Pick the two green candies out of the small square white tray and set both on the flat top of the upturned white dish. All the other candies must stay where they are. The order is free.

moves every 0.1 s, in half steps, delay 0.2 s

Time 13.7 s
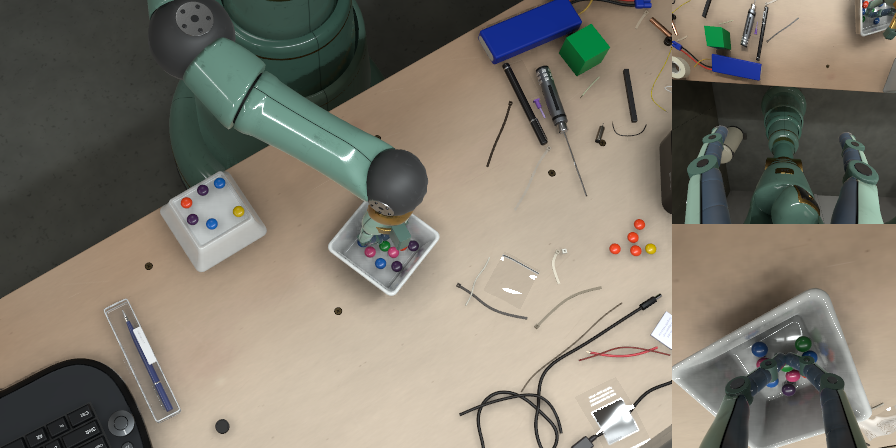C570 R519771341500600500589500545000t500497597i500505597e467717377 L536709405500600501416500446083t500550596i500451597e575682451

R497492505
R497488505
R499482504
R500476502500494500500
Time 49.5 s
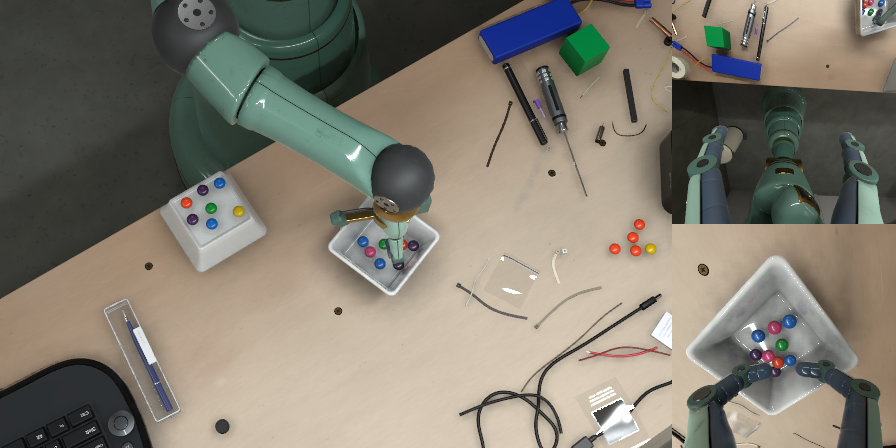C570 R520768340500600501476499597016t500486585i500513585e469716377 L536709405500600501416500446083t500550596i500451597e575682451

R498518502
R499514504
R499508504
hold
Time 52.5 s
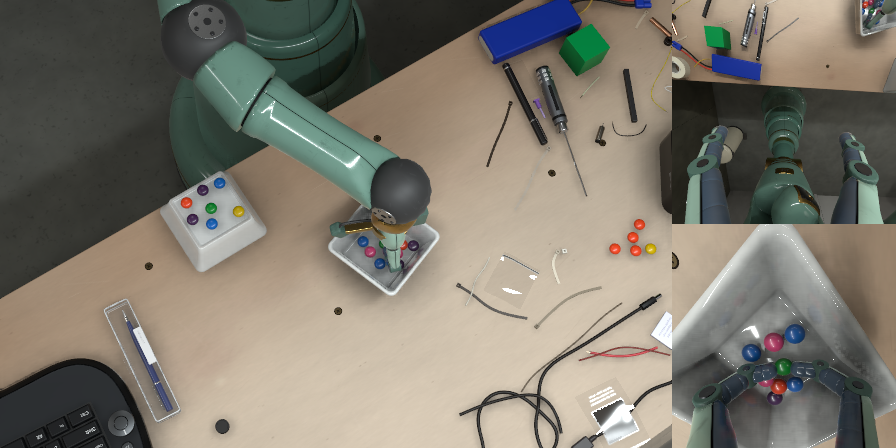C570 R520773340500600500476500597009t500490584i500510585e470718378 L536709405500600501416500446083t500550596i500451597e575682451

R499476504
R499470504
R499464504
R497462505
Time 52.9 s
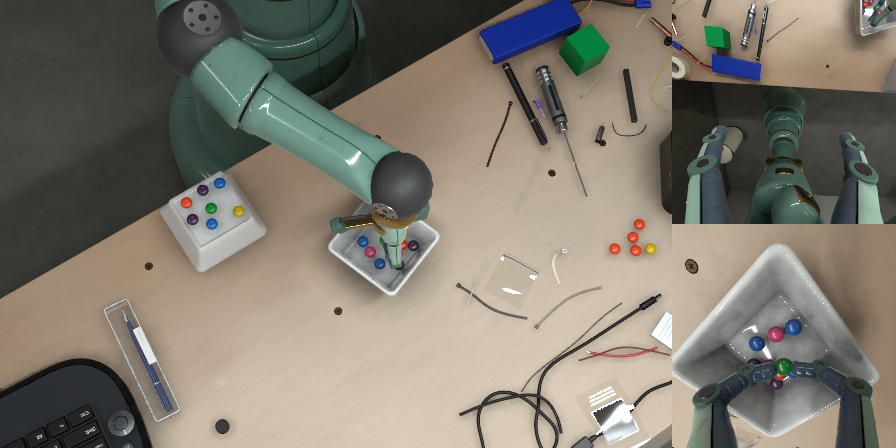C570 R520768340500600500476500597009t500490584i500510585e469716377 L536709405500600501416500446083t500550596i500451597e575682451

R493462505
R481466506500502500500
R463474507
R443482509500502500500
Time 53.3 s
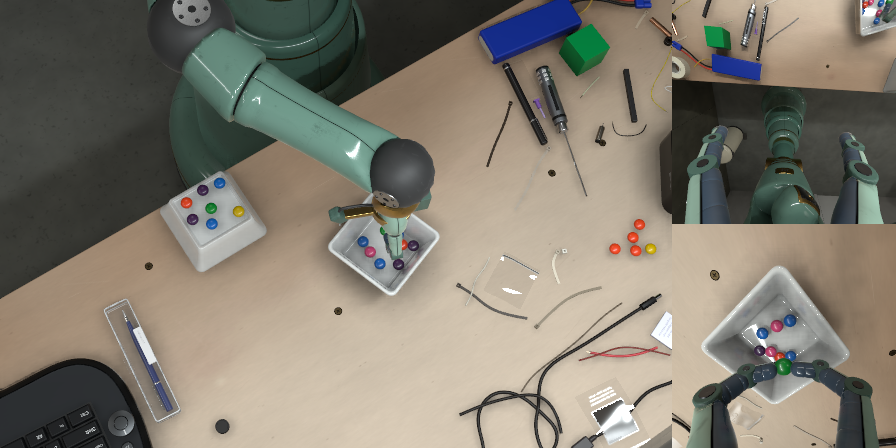C570 R518761341500600500477500597009t500490584i500510585e466712376 L536709405500600501416500446083t500550596i500451597e575682451

R427492512
R417498514500502500500
R413500515500504500500
R411500516
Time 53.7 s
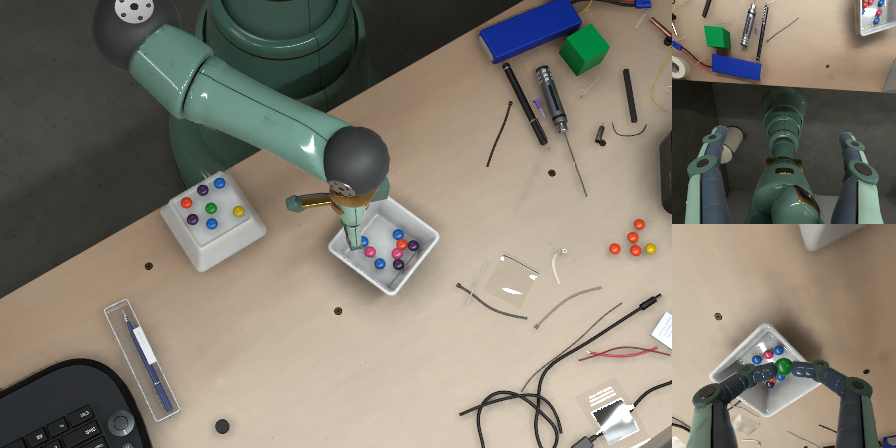C570 R503759342500600500478500598009t500490584i500510585e449711376 L535709405500600501416500446083t500550596i500451597e575682451

R409500516500502500500
R413500515500502500500
R421502514500504500500
R435500511
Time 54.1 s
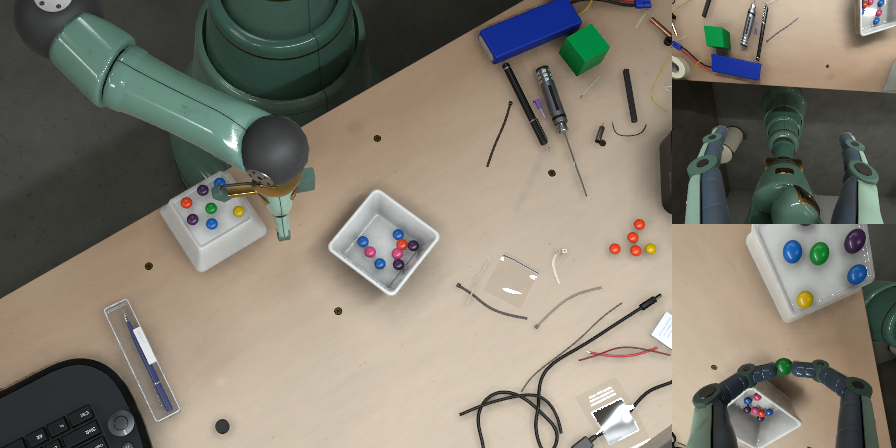C570 R484759345500600500480500598009t500490584i500510585e431711380 L535709404500600501416501446083t500550596i500451597e575682451

R455500509
R475498507
R489498504
Rt500501500i500497498
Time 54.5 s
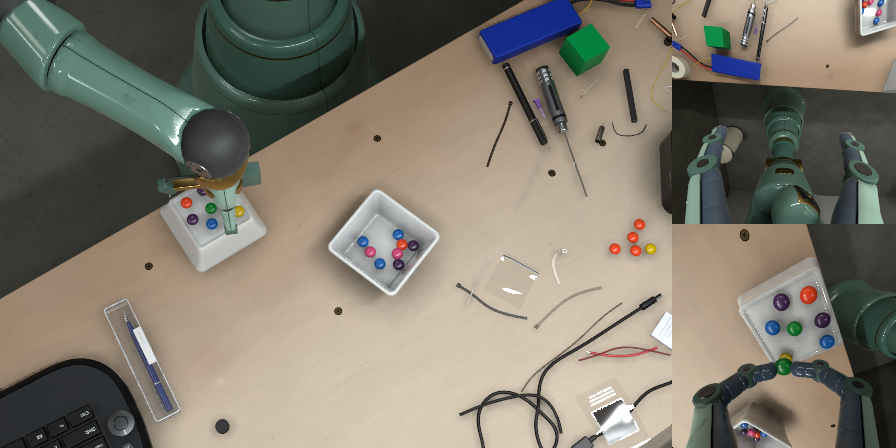C570 R474760347500600500481500598009t500490584i500510585e423711384 L535709404500600501416501446083t500550596i500451597e575682451

hold
hold
hold
hold
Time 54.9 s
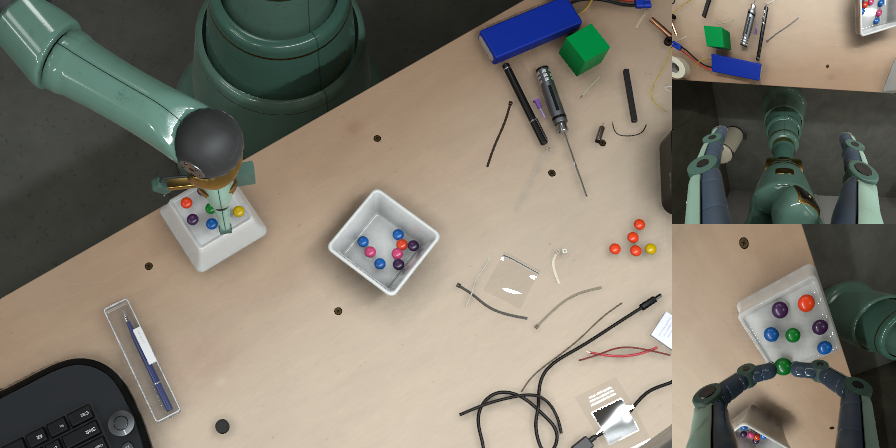C570 R473760347500600500481500598009t500490585i500509584e422711384 L535709404500600501416501446083t500550596i500451597e575682451

hold
hold
hold
R503498504
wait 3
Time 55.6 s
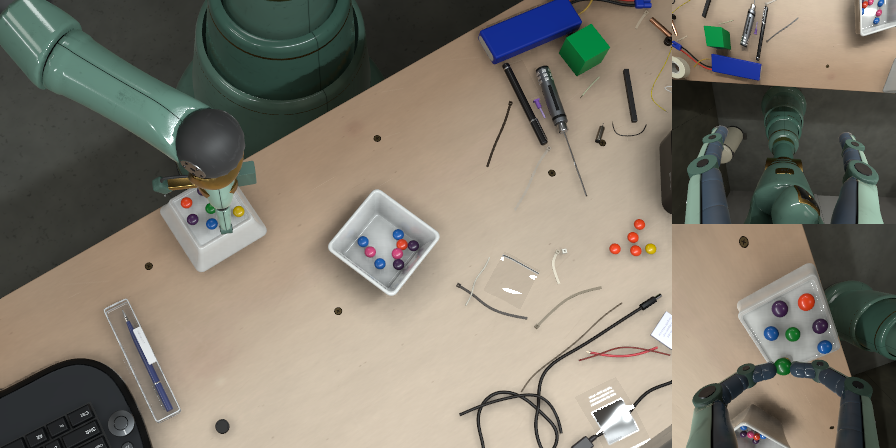C570 R473760347500600500481500598009t500490585i500509584e422711384 L535709404500600501416501446083t500550596i500451597e575682451

R500508502
R502520502
R502524502
R500522502
R500516502
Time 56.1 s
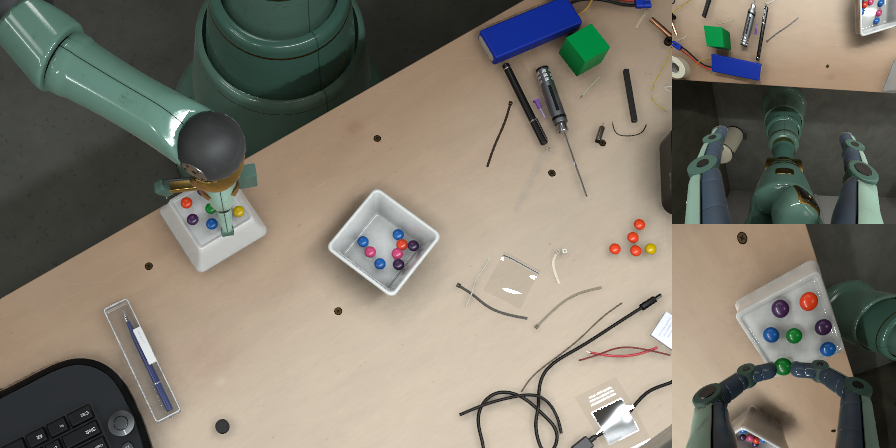C570 R474763346500600500481500598009t500490585i500509584e423712384 L535709404500600501416501446083t500550596i500451597e575682451

R501510504
R501504504
hold
hold
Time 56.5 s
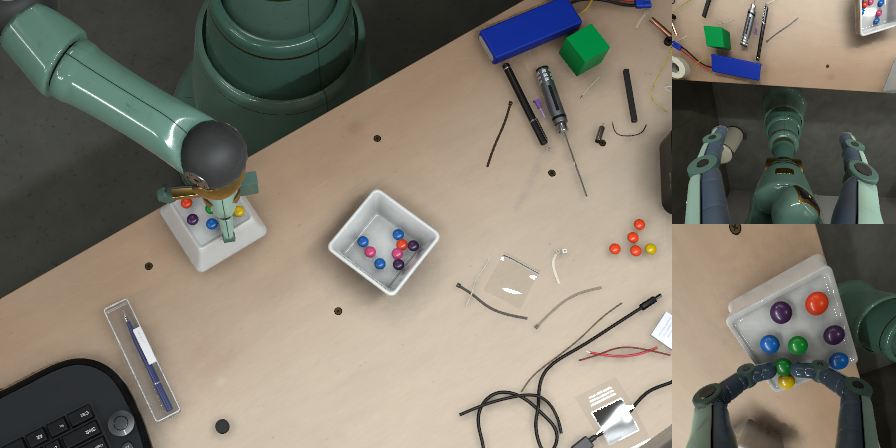C570 R474766346500600500481500598009t500490585i500509584e423713384 L535709404500600501416501446083t500550596i500451597e575682451

Ri500498499
Rt500501500i500499500
Rt500499500i500501500
Rt500497500i500503500
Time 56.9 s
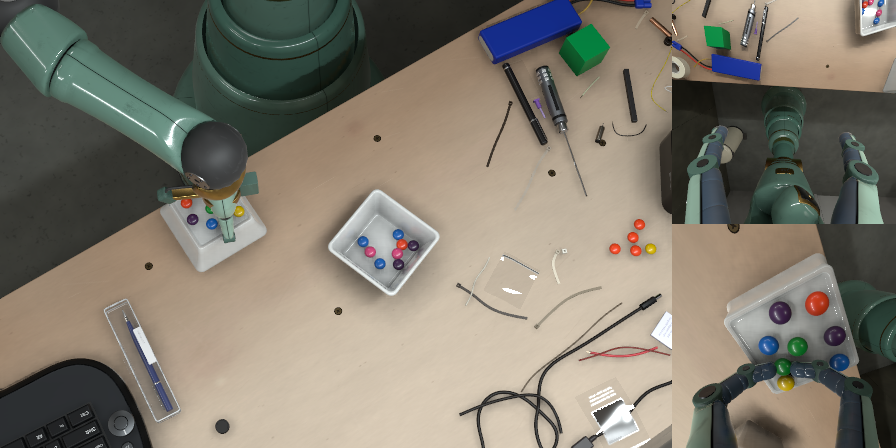C570 R474766346500600500481500598009t500490585i500509584e423713384 L535709404500600501416501446083t500550596i500451597e575682451

hold
hold
Ri500502500
hold
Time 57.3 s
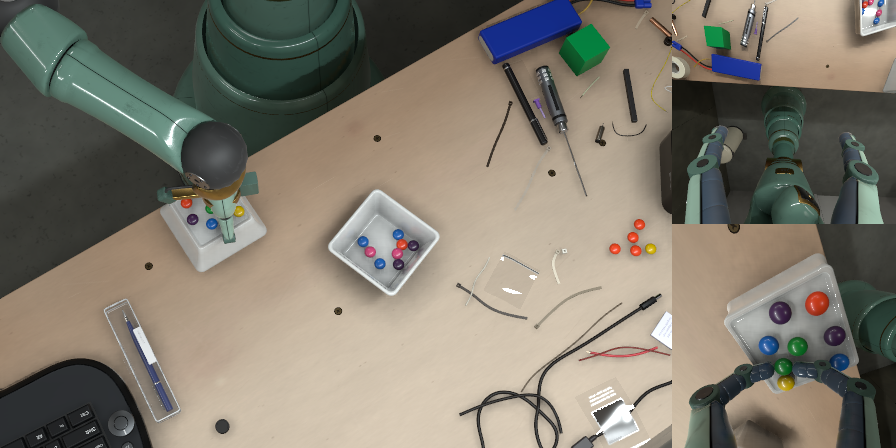C570 R474766346500600500481500598014t500487585i500512584e423713384 L535709404500600501416501446083t500550596i500451597e575682451

hold
R500492502
R500482502
R501466504e504486497
R501456504e504480497
R500460502
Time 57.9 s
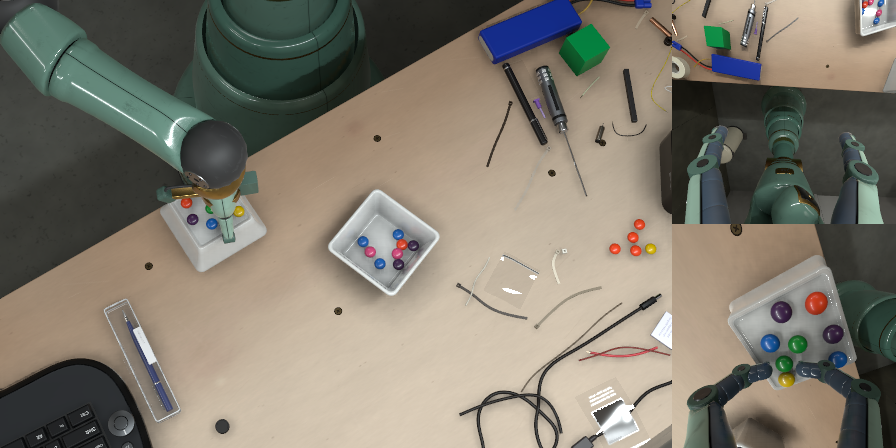C570 R474764346500600500481500598015t500487585i500513584e423712384 L535709404500600501416501446083t500550596i500451597e575682451

R501470504
R501482504
hold
hold
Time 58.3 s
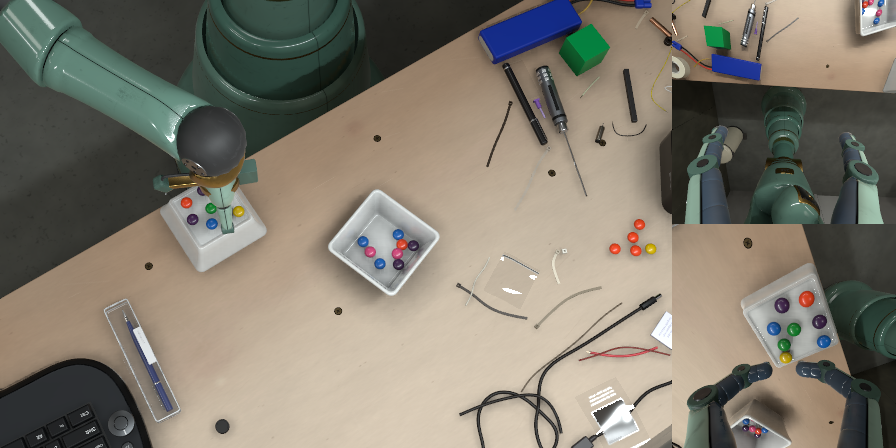C570 R474757346500600500481500598016t500487585i500513584e423709384 L535709404500600501416501446083t500550596i500451597e575682451

hold
R498488509t500490500i500510500
R497476517
R497462527
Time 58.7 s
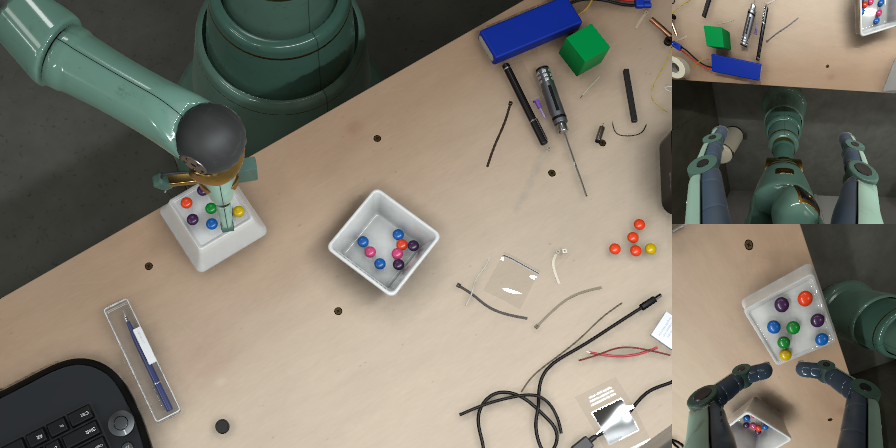C570 R474756347500600500481500598019t500485585i500515585e422709384 L535709404500600501416501446083t500550596i500451597e575682451

R494452534i500504500
R495448536
R496454533
R497466525
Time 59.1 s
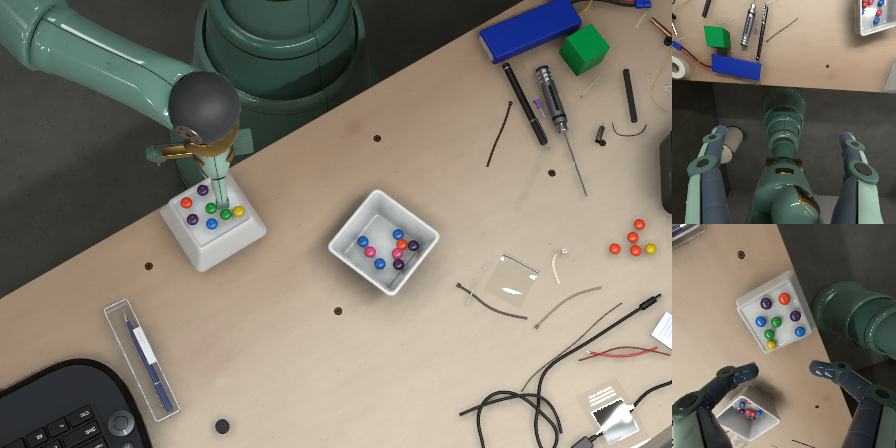C570 R472747353500600500481500598035t500477585i500523585e419707387 L535709404500600501416501446083t500550596i500451597e575682451

R497476517
hold
hold
R501498504
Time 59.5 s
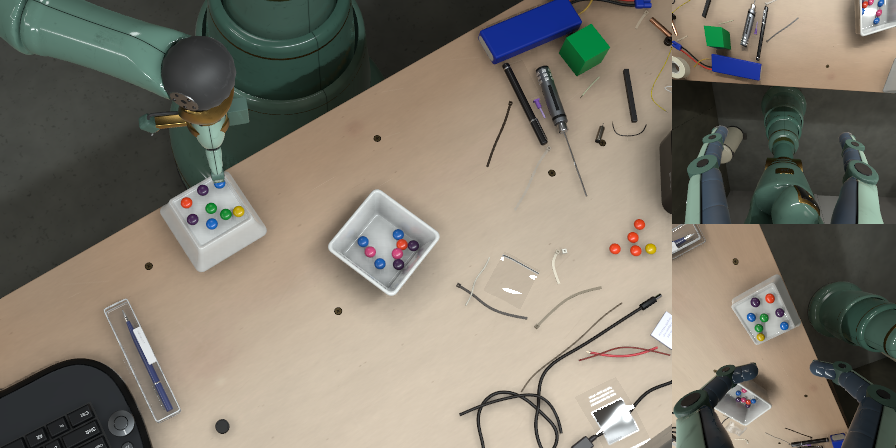C570 R472742356500600500481500598035t500477585i500523585e417706388 L535709404500600501416501446083t500550596i500451597e575682451

hold
hold
hold
hold
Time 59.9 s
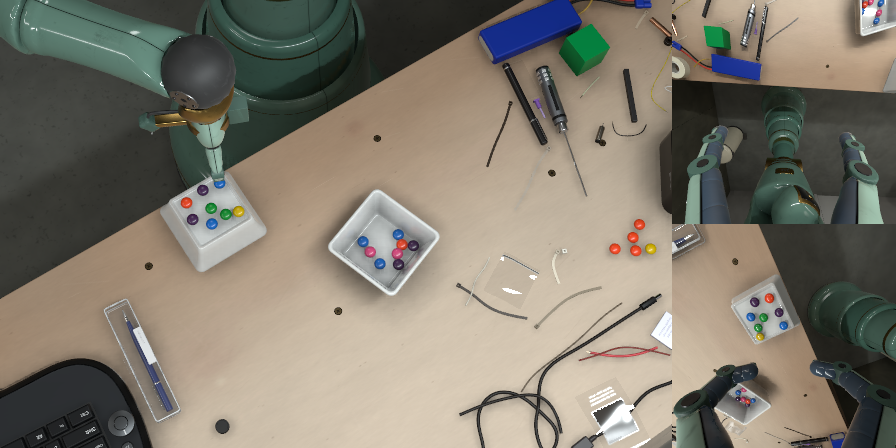C570 R472741356500600500481500598035t500477585i500523585e417706388 L535709404500600501416501446083t500550596i500451597e575682451

hold
hold
hold
hold
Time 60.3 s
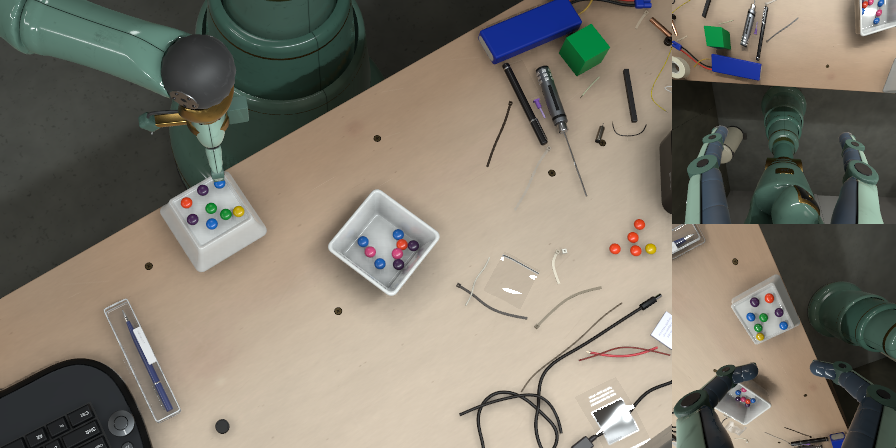C570 R472742356500600500481500598035t500477585i500523585e417706388 L535709404500600501416501446083t500550596i500451597e575682451

done
